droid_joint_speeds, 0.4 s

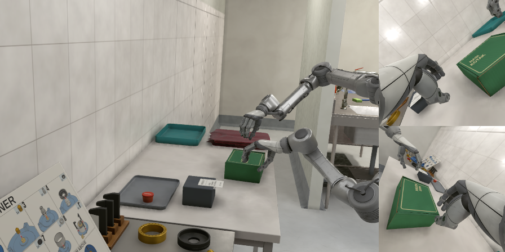R joints 66 85 -97 105 27 13 53, 650 -325 144, 28 30 -91, 62 67 41, 23, tips 15 26 134, 25 68 135, 7 62 135, -11 63 131. L joints 37 27 -54 113 -5 -66 55, 654 2 113, 44 -14 -89, -82 33 -46, 49, tips 13 -18 134, 25 -84 135, 7 -83 136, -11 -84 131. Torso joints 757. Base. Camera 847 1550 626, 5 -97 -23, -100 -6 4

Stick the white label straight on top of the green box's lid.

[0.97, -0.45, -1.19, -0.60, -0.57, 0.64, 0.75, 0.91, 0.002, 0.017, -0.001, 0.000, -0.015, 0.000, 0.000, -0.012, 0.000, 0.000, -0.012, 0.000, -0.23, 0.19, 0.26, -0.23, -0.34, 0.46, 0.20, 0.53, 0.000, 0.000, 0.000, 0.000, 0.000, 0.000, 0.000, 0.000, 0.000, 0.000, 0.000, 0.000, -0.009, 0.000, 0.000, 0.000]
